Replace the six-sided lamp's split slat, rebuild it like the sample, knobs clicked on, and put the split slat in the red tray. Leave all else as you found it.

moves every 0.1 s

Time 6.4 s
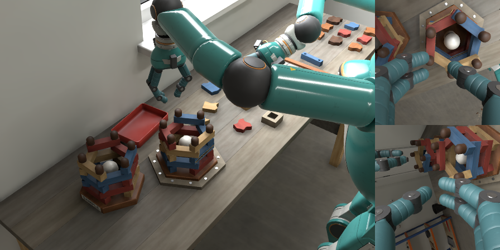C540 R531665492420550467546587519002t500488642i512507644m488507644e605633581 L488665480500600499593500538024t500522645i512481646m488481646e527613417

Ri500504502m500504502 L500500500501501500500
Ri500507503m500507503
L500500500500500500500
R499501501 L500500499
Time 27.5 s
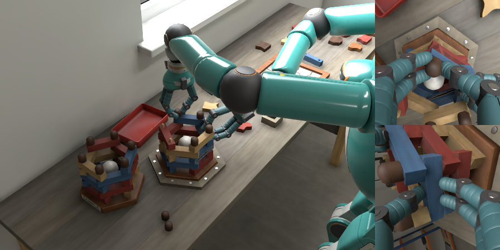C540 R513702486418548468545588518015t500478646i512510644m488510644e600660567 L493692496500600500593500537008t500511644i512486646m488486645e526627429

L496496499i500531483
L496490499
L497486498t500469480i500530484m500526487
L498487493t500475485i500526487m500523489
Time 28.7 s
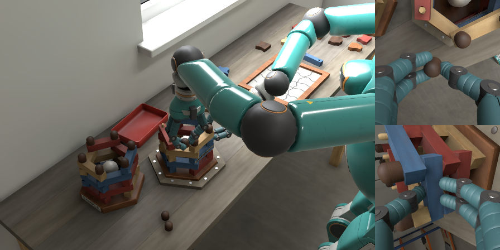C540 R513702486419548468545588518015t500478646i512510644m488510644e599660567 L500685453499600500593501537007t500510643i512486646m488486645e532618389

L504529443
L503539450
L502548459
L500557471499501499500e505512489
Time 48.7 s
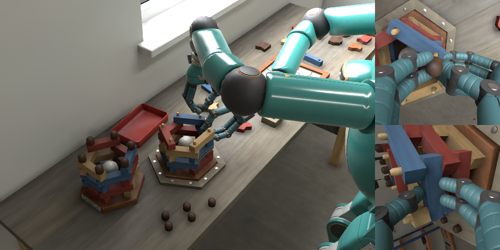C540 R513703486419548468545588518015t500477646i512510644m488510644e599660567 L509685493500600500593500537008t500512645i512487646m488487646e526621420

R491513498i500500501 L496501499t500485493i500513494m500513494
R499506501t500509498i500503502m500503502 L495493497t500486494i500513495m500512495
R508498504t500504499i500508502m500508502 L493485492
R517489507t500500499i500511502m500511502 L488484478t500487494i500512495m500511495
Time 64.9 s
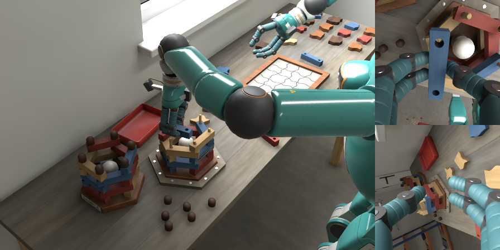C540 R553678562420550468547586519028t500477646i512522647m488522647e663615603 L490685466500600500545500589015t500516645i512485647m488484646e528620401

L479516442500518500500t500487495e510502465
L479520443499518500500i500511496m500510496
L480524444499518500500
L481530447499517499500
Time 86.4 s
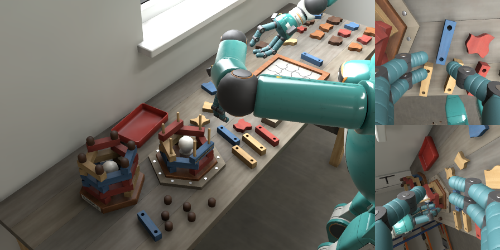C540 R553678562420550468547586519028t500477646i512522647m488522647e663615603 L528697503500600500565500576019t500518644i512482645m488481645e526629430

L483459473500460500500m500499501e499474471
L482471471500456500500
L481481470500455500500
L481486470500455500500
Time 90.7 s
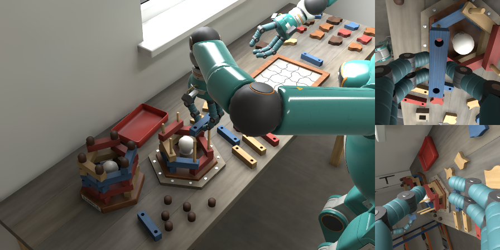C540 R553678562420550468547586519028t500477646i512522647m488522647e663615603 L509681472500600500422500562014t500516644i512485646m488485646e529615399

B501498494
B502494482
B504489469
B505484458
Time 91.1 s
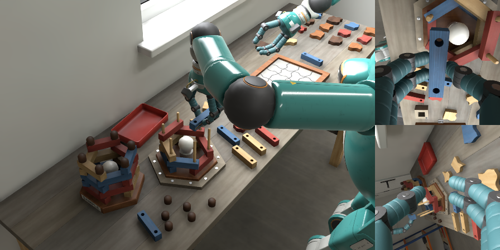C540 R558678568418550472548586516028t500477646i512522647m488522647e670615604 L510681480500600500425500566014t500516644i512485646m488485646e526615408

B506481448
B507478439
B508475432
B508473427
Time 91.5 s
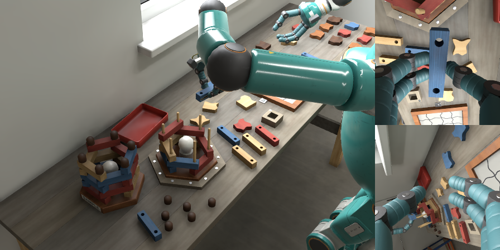C540 R579678591415550487550586508028t500477646i512522647m488522647e696615607 L516681513500600500438500578014t500516644i512485646m488485646e520615439

B508472423
B508472422
B508472424
B508474428
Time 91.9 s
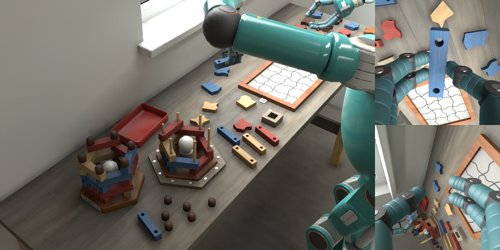C540 R617678617414550509550586495028t500477646i512522647m488522647e737615601 L536681558500600500460500592014t500516644i512485646m488485646e521615489

B508476433
B507479441
B506482450
B505486460
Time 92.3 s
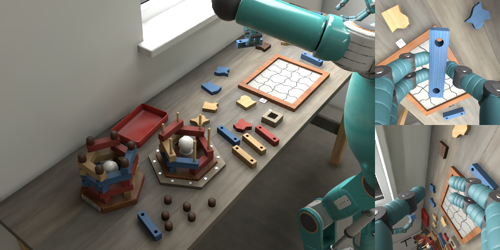C540 R642678627416550523548586487028t500477646i512522647m488522647e755615594 L553681581500600500475500597014t500516644i512485646m488485646e526615512

B503490472
B502494485
hold
hold
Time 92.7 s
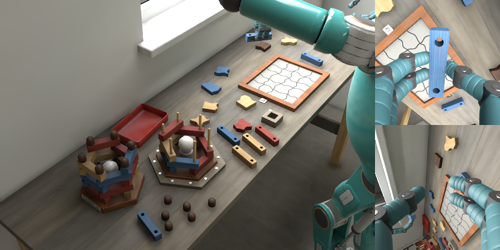C540 R652678630418550527548587484028t500477646i512522647m488522647e762615591 L561681589500600500480500598014t500516644i512485646m488485646e529615521

hold
hold
hold
L491496494500498500500
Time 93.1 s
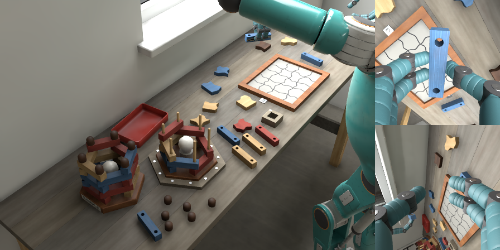C540 R651678630418550527548586484028t500477646i512522647m488522647e762615591 L560681589500600500480500598014t500516644i512485646m488485646e529615521

L478492485500495500500
L464488475501491501500
L454484468501489501500
L449482465500488501500
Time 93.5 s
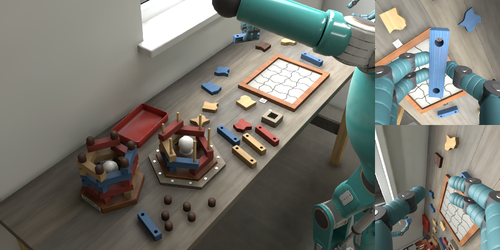C540 R651678630418550527548586484028t500477646i512522647m488522647e762615591 L546676579499600501469499595014t500516644i512485646m488485646e524613507

L448481464500487500500
L448481465501487501500
L447481464501488501500
L448482464500488501500
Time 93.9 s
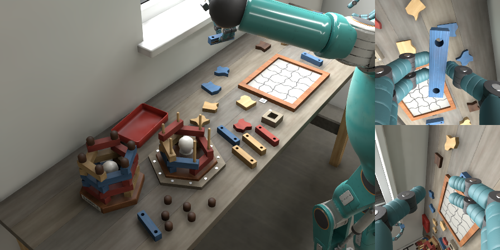C540 R651678630418550527548586484028t500477646i512522647m488522647e762615591 L523668564498600502452497588014t500516644i512485646m488485646e523610487

L448482464500487501500
L447484464500487501500
L446486464501487501500
L447491464501487501500
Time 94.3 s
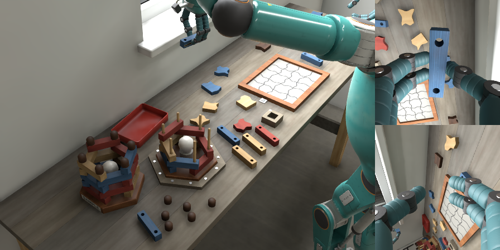C540 R651678630418550527548586484028t500477646i512522647m488522647e762615591 L500661548497600503436496576014t500516644i512485646m488485646e524608474

L447498463501487501500
L447509464501488501500
L449519465501488501500
L455532469500489501500
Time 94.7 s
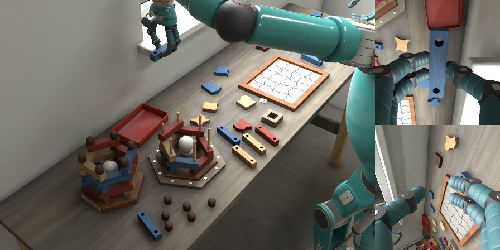C540 R651678630418550527548586484028t500477646i512522647m488522647e762615591 L478664532496600504423494563014t500516644i512485646m488485646e525609470

L461543473500491501500
L470553480501493501500
L478558486501495501500e496511510
L486562490500497501500
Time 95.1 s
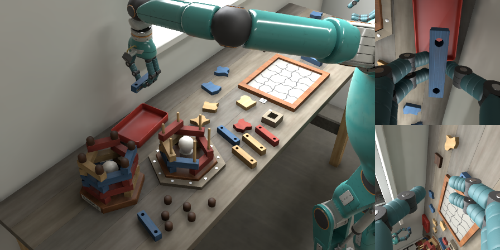C540 R651678630418550527548586484028t500477646i512522647m488522647e762615591 L464686522495600504416494554014t500516644i512485646m488485646e523614472

L492559495500498501500
L496549496
L498533499
L500517500
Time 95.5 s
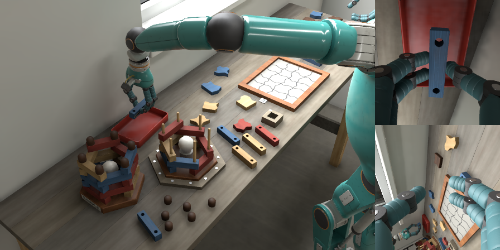C540 R651678630418550527548586484028t500477646i512522647m488522647e762615591 L462707521495600504415493552014t500516644i512485646m488485646e521621478

hold
hold
hold
L499510499499500499500
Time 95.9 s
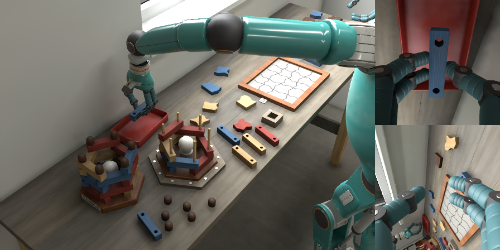C540 R651678630418550527548586484028t500477646i512522647m488522647e762615591 L462709521495600504415493552014t500516644i512485646m488485646e521621478

L498520498498500498500
L498527499499501498500
L498527500
L499521501
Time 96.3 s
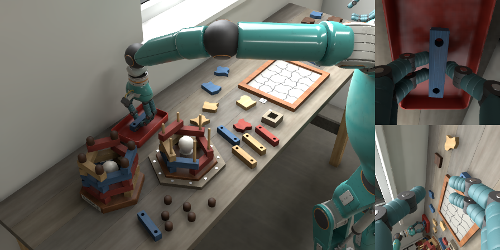C540 R651678630418550527548586484028t500477646i512522647m488522647e762615591 L461720520497600503415496553014t500516644i512485646m488485646e520628483

L500513501499500500500t500488495i500510496m500511496
L500506500t500496499i500504499m500504499
Lt500501500i500499500m500499500
Lt500502500i500498500m500498500
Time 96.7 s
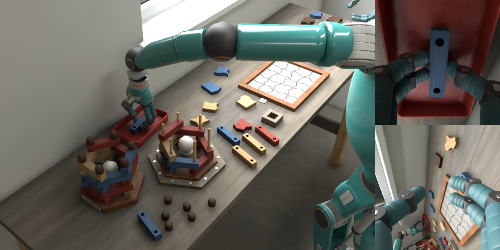C540 R651678630418550527548586484028t500477646i512522647m488522647e762615591 L461722521497600502415496553018t500518645i512484646m488484646e520630484

Lt500502500i500496500m500496500
Lt500503500i500496500m500496500
hold
Lt500502500i500497500m500497500
Lt500502500
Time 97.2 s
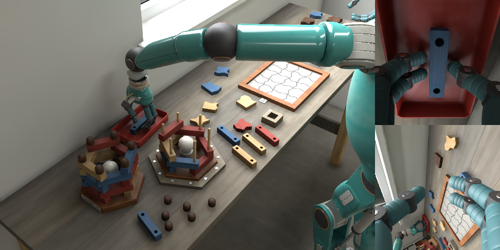C540 R651678630418550527548586484028t500477646i512522647m488522647e762615591 L461723520497600502415496553026t500522645i512479646m488479646e520630484

Li500498500m500498500
L500497500
L501480499t500501500
L502461499
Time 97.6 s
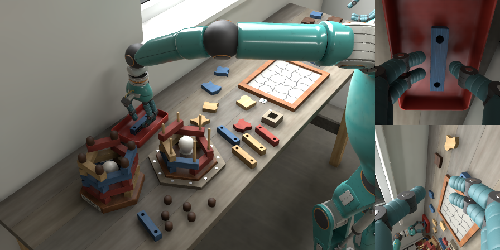C540 R651678630418550527548586484028t500477646i512522647m488522647e762615591 L461717520497600502415496553028t500523645i512478646m488478647e520628483

L502447500
L504442501
L506439503500502499500
L509438506500503499500
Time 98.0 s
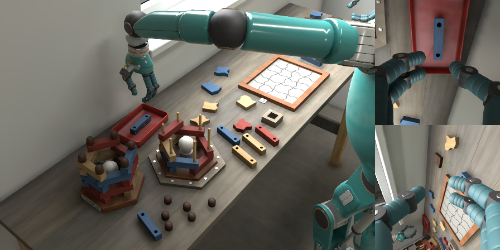C540 R651678630418550527548586484028t500477646i512522647m488522647e762615591 L463691521497600502416496554029t500523645i512478646m488478647e522617475

L515439510500505500500
L522441514500507500500
L531449520499510499500
L539460526499513499500
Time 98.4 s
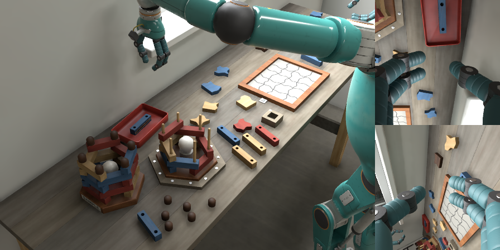C540 R651678630418550527548586484028t500477646i512522647m488522647e762615591 L474667528497600502424497565029t500523645i512478646m488478647e525610470

L547475532499515500500
L552488534499517500500
L554501535500518499500
L554510536500518499500e499498513
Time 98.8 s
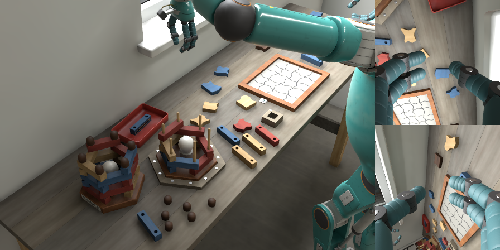C540 R651678630418550527548586484028t500477646i512522647m488522647e762615591 L497664543497600502442497582029t500523645i512478646m488478647e525609471

L553517535499517499500
L553519535500517499500
L553521534500517499500
L552520534500517499500
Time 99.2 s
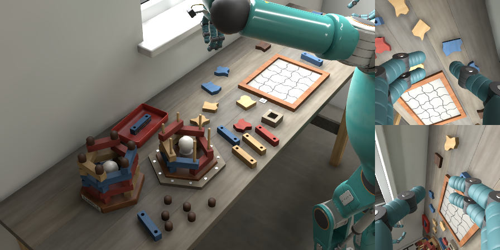C540 R651678630418550527548586484028t500477646i512522647m488522647e762615591 L522673560498600501468498595029t500523645i512478646m488478647e523610484

L552520534500517499500
L552520534500517500500e500506540
L552520534500517500500e503505544
L553520534499517500500e506507547
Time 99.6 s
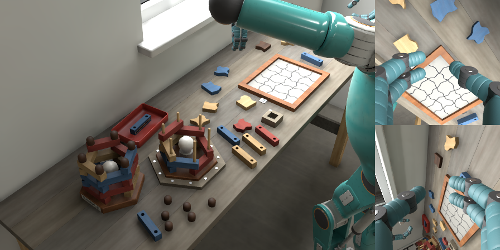C540 R651678630418550527548586484028t500477646i512522647m488522647e762615591 L542681573498600501490499600029t500523645i512478646m488478647e523612498

L553520534500517499500e509510548
L552520534500518499500
L552521533499517499500
L552520534500517500500
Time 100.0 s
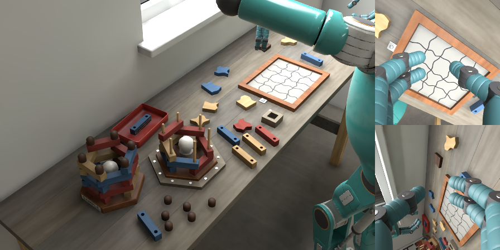C540 R651678630418550527548586484028t500477646i512522647m488522647e762615591 L565689588499600500516500599029t500523645i512478646m488478647e528617520

L552520534500517500500
L552521534500517500500e531514548
L552521533500517499500e535514545
L552520533501517499500
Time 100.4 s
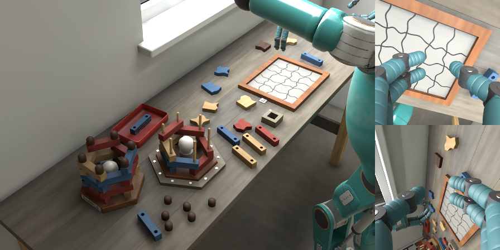C540 R651678630418550527548586484028t500477646i512522647m488522647e762615591 L587698602500600500541501591029t500523645i512478646m488478647e541624542

L552520534501517500500
L552522534500517500500
L551522533500517500500
L549521531501516500500
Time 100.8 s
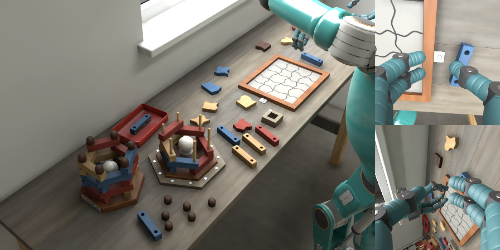C540 R651678630418550527548586484028t500477646i512522647m488522647e762615591 L610708617500600499563501578029t500523645i512478646m488478647e562632558

L538518524501513500500
L525514515500508500500
L512507507500504499500
hold
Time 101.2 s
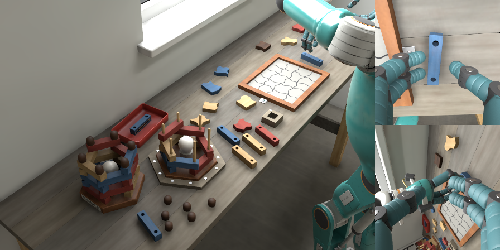C540 R651678630418550527548586484028t500477646i512522647m488522647e762615591 L619713623500600499571500570029t500523645i512478646m488478647e576638564

L499500501501500500500
hold
L501500499
L503497495500501500500
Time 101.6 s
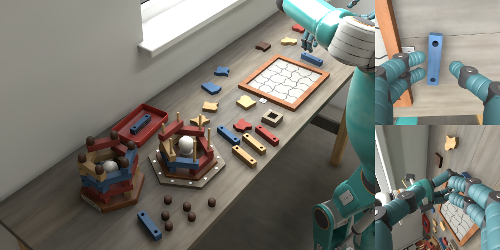C540 R651678630418550527548586484028t500477646i512522647m488522647e762615591 L619713623500600500571500570029t500523645i512478646m488478647e576638564

L504495492
L504499492500501500500
L503504494500501500500
L502505497
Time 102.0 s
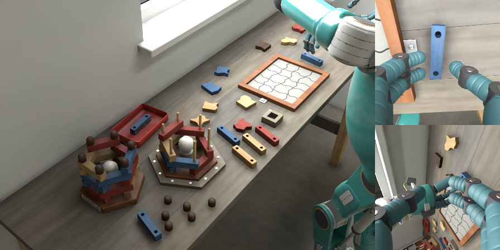C540 R651678630418550527548586484028t500477646i512522647m488522647e762615591 L621713620500600500572500569029t500523645i512478646m488478647e574637563

hold
hold
hold
L500515500
L500529499t500498500i500502500m500502500
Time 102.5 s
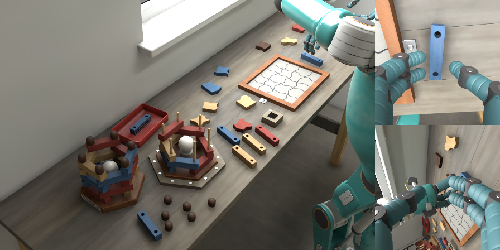C540 R651678630418550527548586484028t500477646i512522647m488522647e762615591 L621715620500600500572500569029t500523645i512478646m488478647e575639563

L500527499t500494499i500505499m500505499
L500514500t500498500i500503500m500503500
L500505501t500496500i500504500m500504500
Lt500497501i500504501m500504501
